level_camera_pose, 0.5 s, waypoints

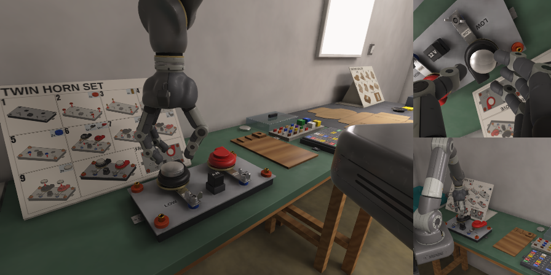R -77 201 448, -2 100 1, -100 -2 3, 56, tips 0 -38 175, 30 27 176, 0 42 179, -30 27 176. Camera 327, 0 36 93, 100 0 0
R481550362498600501400498503056t500500500i500500500m500500500r500500500

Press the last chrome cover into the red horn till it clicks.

R496547391498600500404498474061t500496501i500514502m500500499r500514503
